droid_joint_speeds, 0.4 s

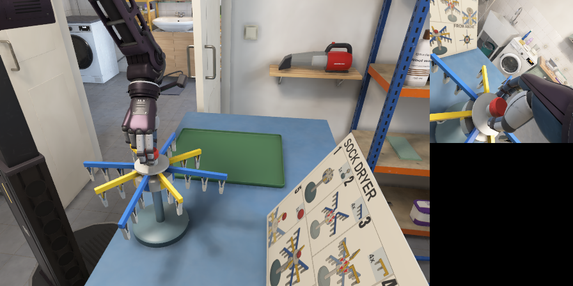R joints 48 113 -115 110 56 -59 161, 24 -561 221, -1 0 -100, -79 -61 0, 39, tips 12 14 104, 19 65 105, 6 66 106, -8 34 52, -18 33 47. Torso joints 920. Base. Camera -286 -998 556, 66 55 -52, 64 -77 -1

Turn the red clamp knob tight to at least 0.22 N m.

[0.12, 0.26, -0.60, 0.17, -2.13, 0.65, -0.16, 0.52, 0.000, 0.000, 0.000, 0.000, 0.000, 0.000, 0.000, 0.000, 0.000, -0.002, 0.001, 0.007, -0.001, 0.000, 0.002, 0.001, 0.000, 0.000, 0.000]
